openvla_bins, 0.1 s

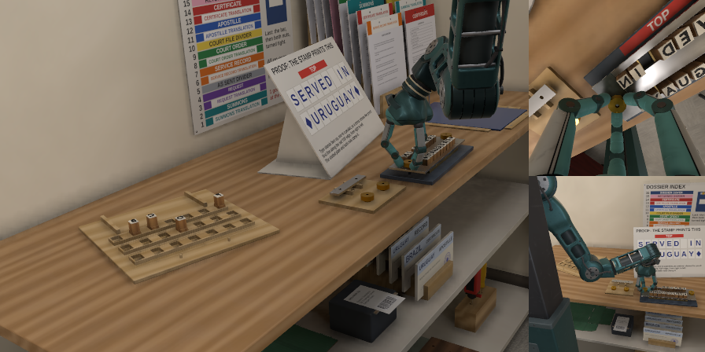R 323 -33 1422, 8 94 34, 97 1 -26, 22, tips 0 -20 152, 17 10 152, -16 9 152. Base. Camera 519, -8 -94 -34

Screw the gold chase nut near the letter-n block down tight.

128 128 128 126 107 120 36 128 127 127 129 128 128 126 129 128 128 128 128
